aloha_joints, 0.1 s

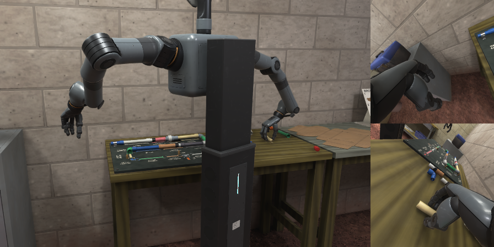R joints 4 83 -100 47 22 73 13, 148 -648 21, 0 1 -100, 44 90 1, 31, tips 17 21 124, 25 68 125, 6 70 125, -13 40 67. L joints -59 83 17 128 29 -31 58, 385 455 184, 0 1 -100, -99 -14 0, 56, tips 16 -11 123, 27 -83 124, 6 -83 124, -13 -40 67. Torso joints 784. Base. Camera -956 924 543, 75 -62 -23, -63 -77 0
[-1.036, 1.445, 0.295, 2.231, 0.513, -0.532, 1.018, 0.58, 0.016, -0.011, 0.123, 0.027, -0.083, 0.124, 0.006, -0.083, 0.124, -0.013, -0.040, 0.067, 0.067, 1.447, -1.740, 0.812, 0.391, 1.271, 0.228, 0.33, 0.017, 0.021, 0.124, 0.025, 0.068, 0.125, 0.006, 0.070, 0.125, -0.013, 0.040, 0.067, 0.784, 0.000, 0.000, 0.000]

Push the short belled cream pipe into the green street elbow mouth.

[-1.035, 1.444, 0.294, 2.231, 0.512, -0.533, 1.019, 0.59, 0.016, -0.011, 0.123, 0.027, -0.083, 0.124, 0.006, -0.084, 0.124, -0.013, -0.040, 0.067, 0.066, 1.429, -1.742, 0.788, 0.394, 1.273, 0.229, 0.22, 0.017, 0.026, 0.124, 0.024, 0.061, 0.125, 0.006, 0.065, 0.125, -0.013, 0.041, 0.066, 0.784, 0.000, 0.000, 0.000]
